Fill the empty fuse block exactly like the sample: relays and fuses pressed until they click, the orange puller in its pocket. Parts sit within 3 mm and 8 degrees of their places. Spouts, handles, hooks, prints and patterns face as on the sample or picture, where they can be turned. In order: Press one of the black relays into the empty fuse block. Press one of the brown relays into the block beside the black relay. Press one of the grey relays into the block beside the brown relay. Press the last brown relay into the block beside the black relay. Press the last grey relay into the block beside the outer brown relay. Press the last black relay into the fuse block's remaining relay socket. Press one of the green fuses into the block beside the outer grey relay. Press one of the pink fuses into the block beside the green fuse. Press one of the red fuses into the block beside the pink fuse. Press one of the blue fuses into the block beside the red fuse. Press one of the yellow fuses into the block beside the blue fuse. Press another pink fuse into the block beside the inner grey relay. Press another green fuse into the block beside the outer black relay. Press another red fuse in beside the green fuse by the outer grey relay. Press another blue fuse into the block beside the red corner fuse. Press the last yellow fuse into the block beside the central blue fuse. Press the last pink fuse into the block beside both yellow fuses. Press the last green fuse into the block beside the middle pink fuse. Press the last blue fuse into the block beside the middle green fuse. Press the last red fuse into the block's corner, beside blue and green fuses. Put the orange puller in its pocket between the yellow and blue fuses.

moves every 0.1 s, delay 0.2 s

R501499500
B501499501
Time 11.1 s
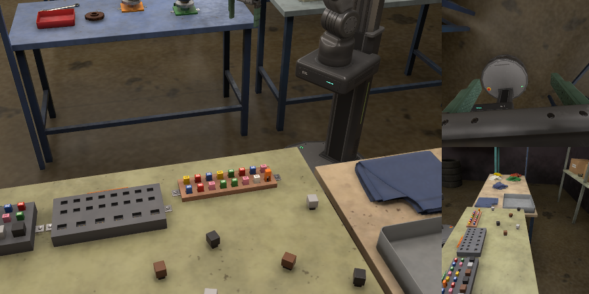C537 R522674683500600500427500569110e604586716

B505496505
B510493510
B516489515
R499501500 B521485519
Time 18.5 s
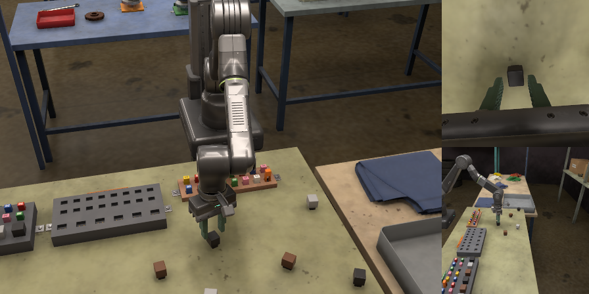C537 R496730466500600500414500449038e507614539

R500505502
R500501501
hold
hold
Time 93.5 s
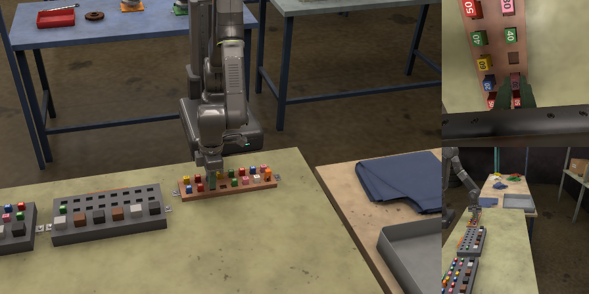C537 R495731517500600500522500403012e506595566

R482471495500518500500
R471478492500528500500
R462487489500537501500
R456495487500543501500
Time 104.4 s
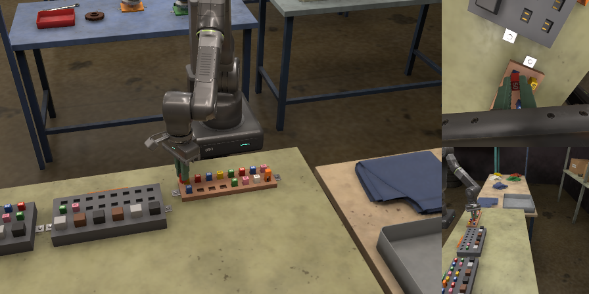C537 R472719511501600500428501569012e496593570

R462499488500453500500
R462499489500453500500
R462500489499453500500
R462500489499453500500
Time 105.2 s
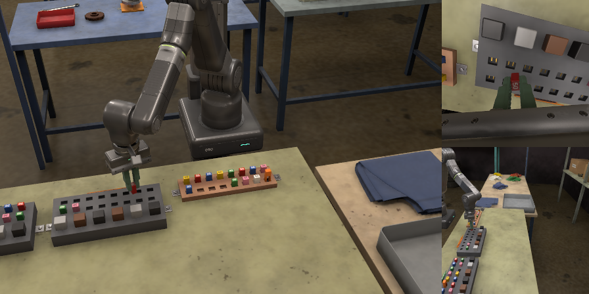C537 R439719500500600500419500441012e480601559

R463502489499454500500
R465505490499456501500
R470509492500462501500
R477510494500471500500
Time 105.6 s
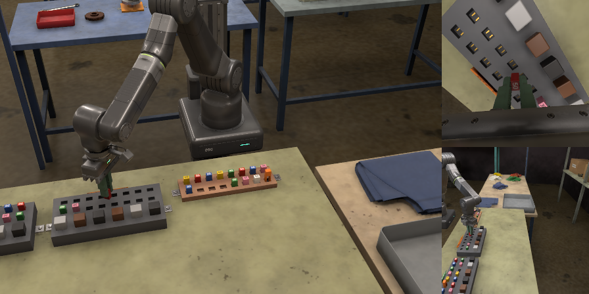C537 R420720494500600500484500401012e468610552

R486507496499482500500
R494503499499491500500
R499501501
R501500501500499500500
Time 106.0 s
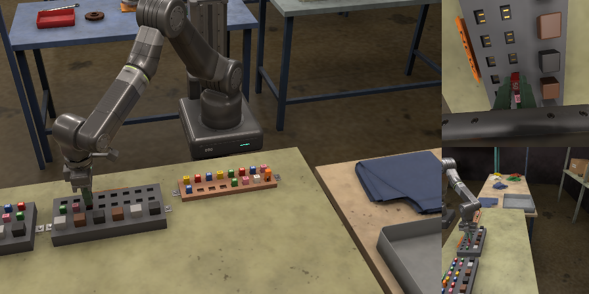C537 R411724491500600500521500402012e464614549

hold
hold
hold
hold
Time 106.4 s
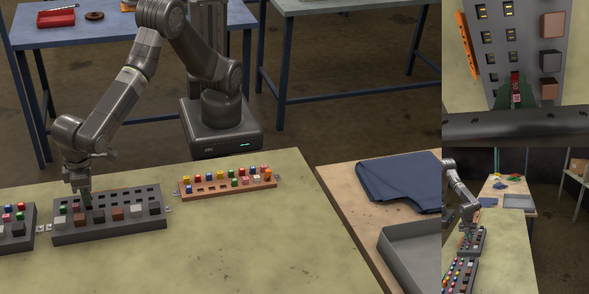C537 R411724491500600500522500403012e463615548

hold
R501499502
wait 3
R501500501
R501501501
R501504501
R501508501
R501510501
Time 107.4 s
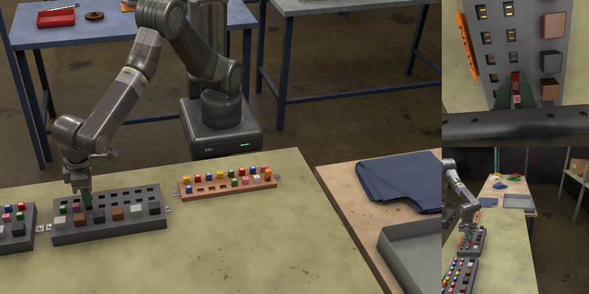C537 R411725491500600500522500403012e463615548

R501511501
R501513501
R501516501
R501516501
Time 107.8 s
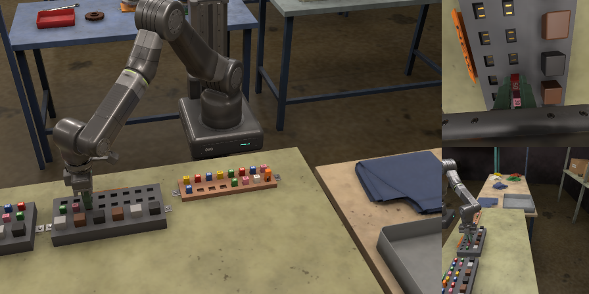C537 R411727491500600500522500403012e463616547

R501515501
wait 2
R501510501
R501505501
R501503501
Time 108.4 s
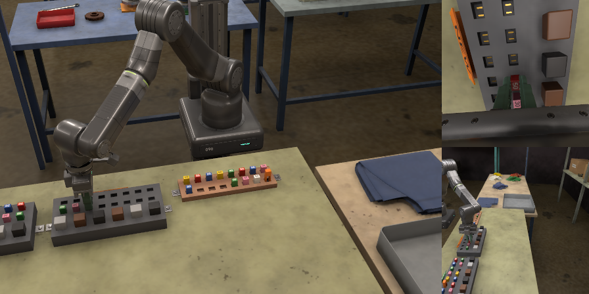C537 R411728491500600500522500403012e463616547

R501501501500500500510
R501500501500500500509
hold
hold
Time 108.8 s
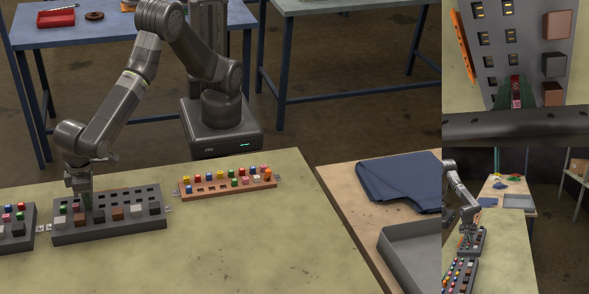C537 R411728491500600500522500403012e463616547

hold
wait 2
R501497501
R501494501
R502489501
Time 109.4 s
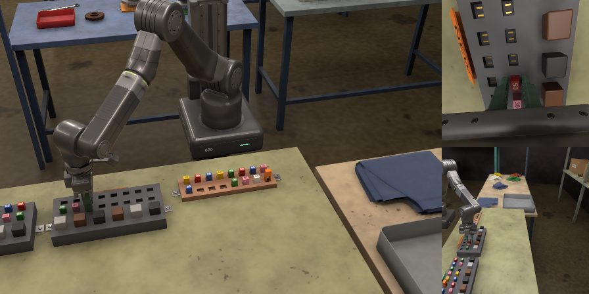C537 R411728491500600500522500403021e463616547

R504485502
R511486505
R521490508
R533494512
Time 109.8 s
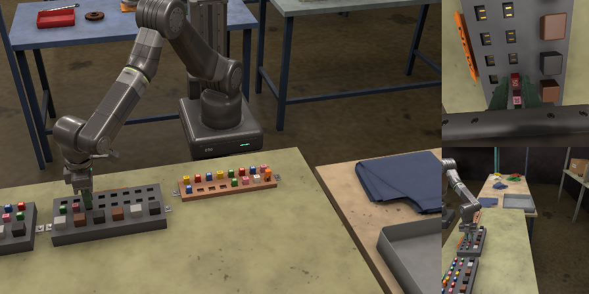C537 R412724491500600500522500403021e464614549

R543498515
R549499517
R551499518
R552499519
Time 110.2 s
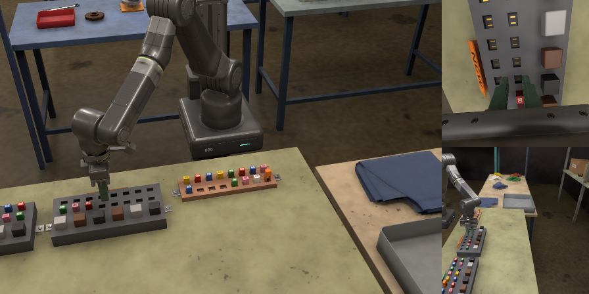C537 R425722496500600500522500403021e472607553

R552500519
R552500518
R552500518
R552502518
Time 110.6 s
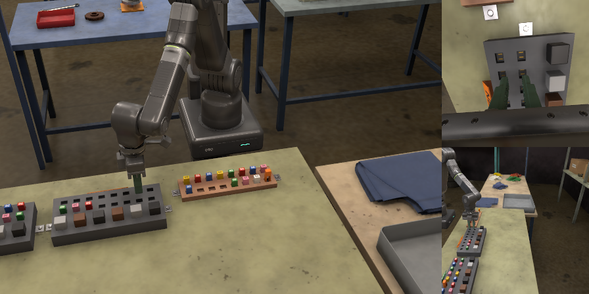C537 R447722503499600500522500403021e484599560

R549505517
R542508514
R532510511
R519508507
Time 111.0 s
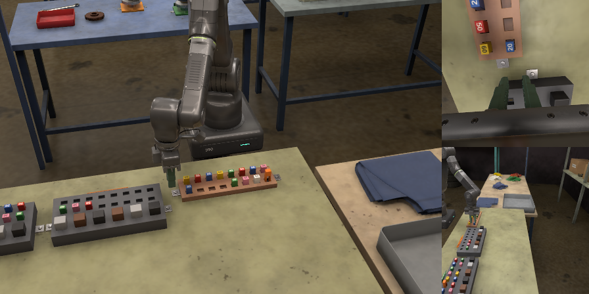C537 R471723511499600500522500403021e496594567

R509505504
R504502502
hold
hold
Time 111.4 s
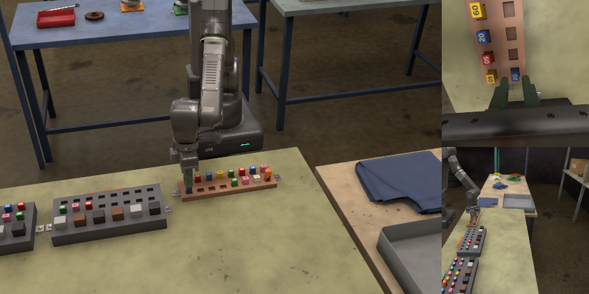C537 R478726513500600500522500403021e498594567

hold
hold
hold
R499500501
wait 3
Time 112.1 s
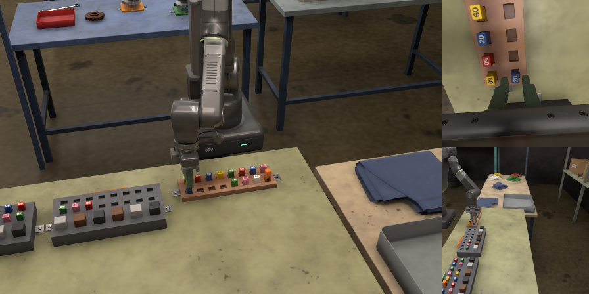C537 R478727514500600500522500403021e498595566

R500501501
R500502501
R501505501
R501508501
R500510500
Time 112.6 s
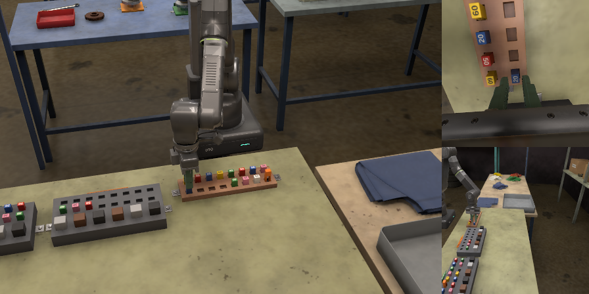C537 R478728514500600500522500403021e498595565

R500510500500500500479
R500507501
R501503501
R500501501
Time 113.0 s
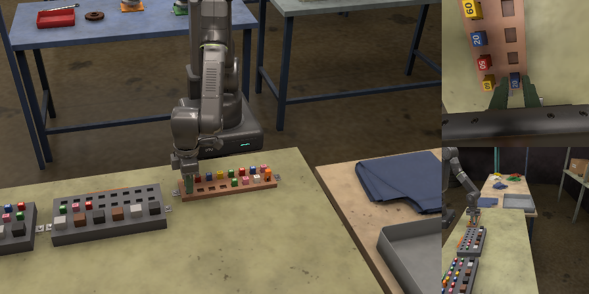C537 R478732513500600500522500403013e498597562

hold
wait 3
R500498501
R500494501
R500486501500501500500
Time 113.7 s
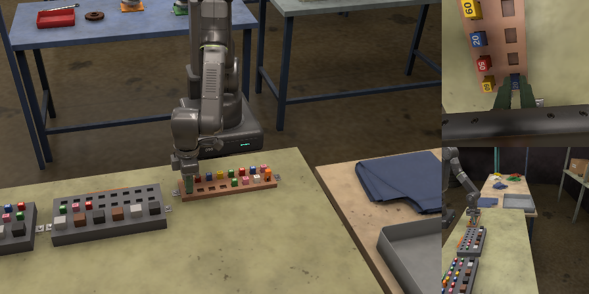C537 R478732513500600500522500403012e498597562

R499479500500503500500
R494477499500510500500
R488481497500518500500
R481488494500528500500
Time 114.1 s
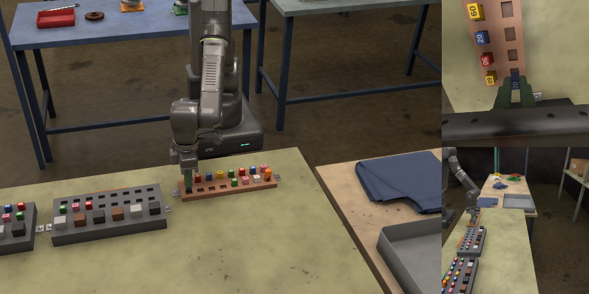C537 R478726513500600500519500402012e498595566

R476494492500537500500
R472498491500543501500
R471500490500546501500
R470500490500547500500
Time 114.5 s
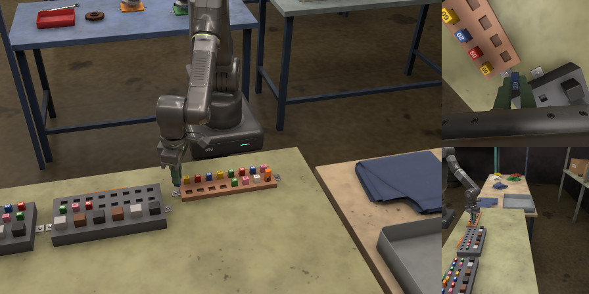C537 R469721510500600500473500404012e495594568

R470500491500547500500
R470499491500546501500
R471499491500546501500
R471499490500547500500
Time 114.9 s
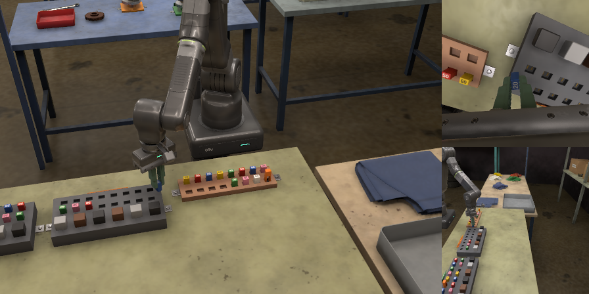C537 R454722505500600500413500451012e487598562

R470500491500547500500
R470499491500546501500
R471499491500546501500
R471499490500547500500
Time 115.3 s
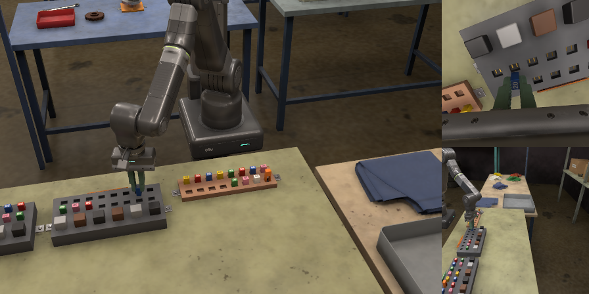C537 R442722501500600500400500510012e482601559

R470500490500547500500
R471500491500546501500
R473500492500544501500
R477502493499537501500
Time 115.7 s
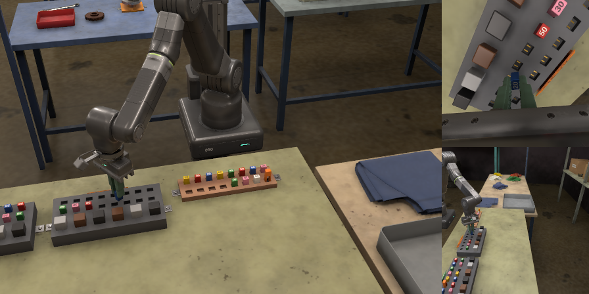C537 R429722496501600501430500571012e475605554

R482504495499528500500
R490503497500518500500
R496502499500509501500
R499500500500503501500
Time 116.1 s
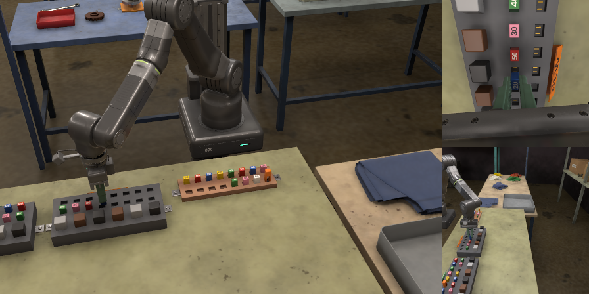C537 R420723493501600500473500596012e469610551

R500499501
hold
hold
hold
hold
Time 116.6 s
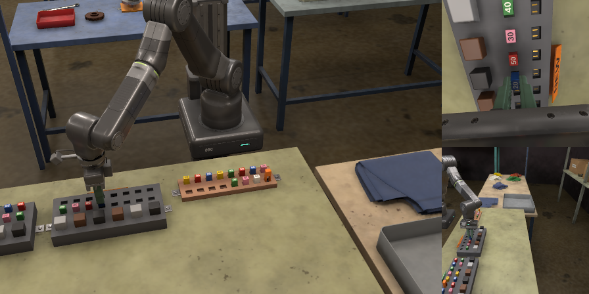C537 R419724493500600500478500597012e468611550

hold
R502498501
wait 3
R500500502
R500502502
R501505501
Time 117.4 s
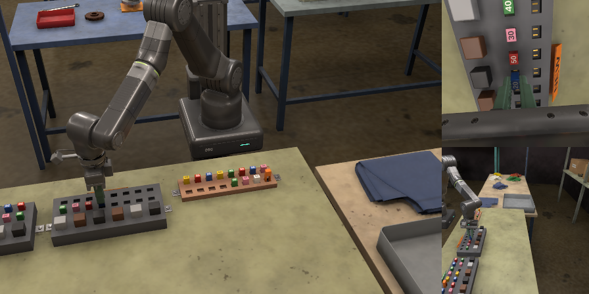C537 R419723493500600500478500597012e468611550

R501508501
R501510501
R501512501
R501513501
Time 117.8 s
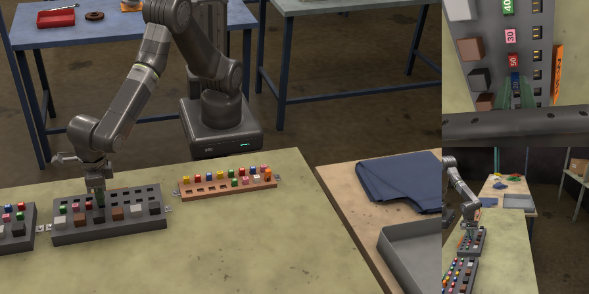C537 R419726493500600500478500597012e468612550

R501516501
R501514501
R501515501
hold
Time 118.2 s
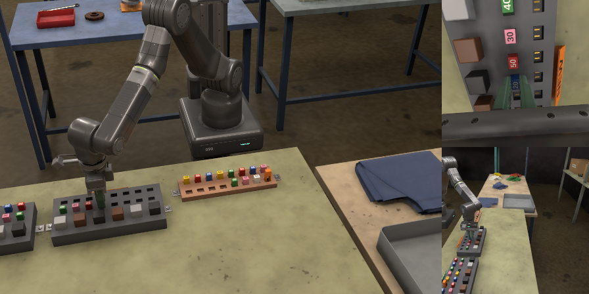C537 R419727493500600500477500597012e467613548

hold
R501510501
R501506501
R501503501
R501501501500500500510
R501501501500500500509
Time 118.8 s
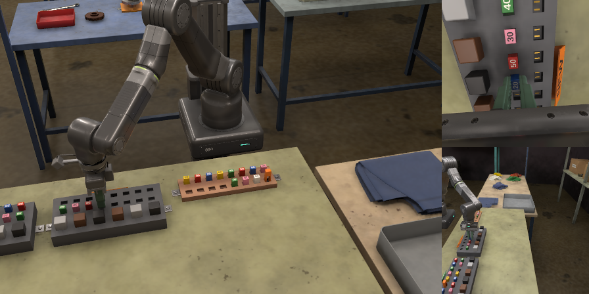C537 R419727493500600500478500597012e467613549

hold
hold
R501498502
R501496502
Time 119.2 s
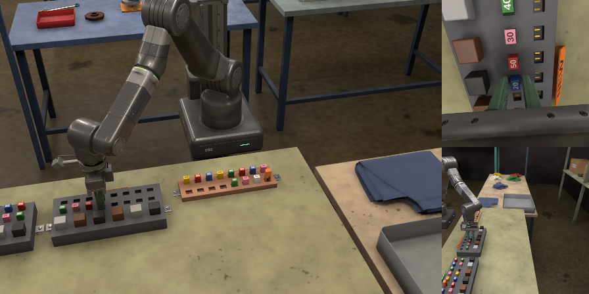C537 R419728493500600500478500597022e467613549

R501493501
R503486502
R507480504
R516480510
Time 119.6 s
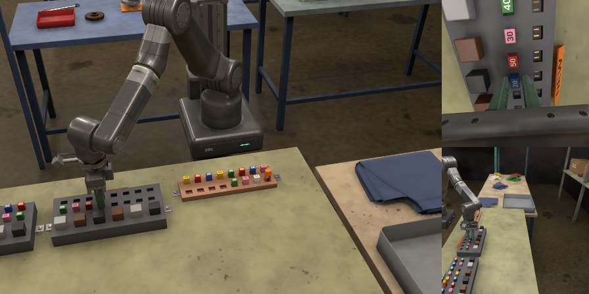C537 R420725493500600500478500597021e468611550

R525483515
R536489520
R545495525
R549499528
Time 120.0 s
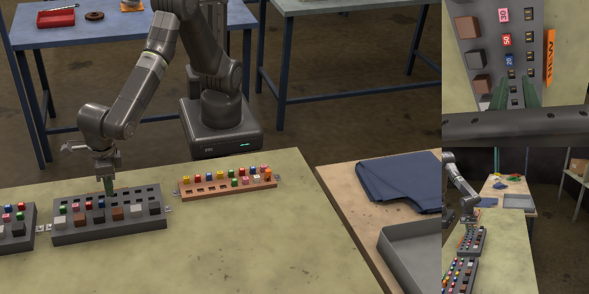C537 R430718499500600500477500597021e475603557

R550500528
R550501528
R550502528
R550507528
